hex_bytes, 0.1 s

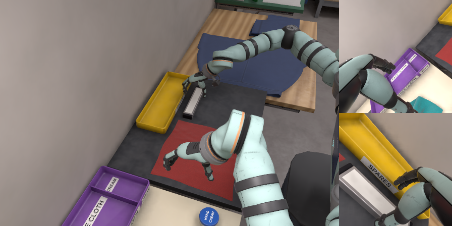R 92 779 946, 0 100 0, -94 0 35, 69, tips 13 -2 104, 18 80 106, 3 80 105. L 37 559 400, 0 100 0, 92 0 -39, 81, tips 13 10 103, 18 -89 104, 3 -90 105. Base. Camera 1695, -1 68 73, 100 2 0

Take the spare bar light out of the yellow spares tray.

8008008438008008002B77FF82A7FE8017E17FE8007D4800800800800800800800000800800800800800800800800800800800800
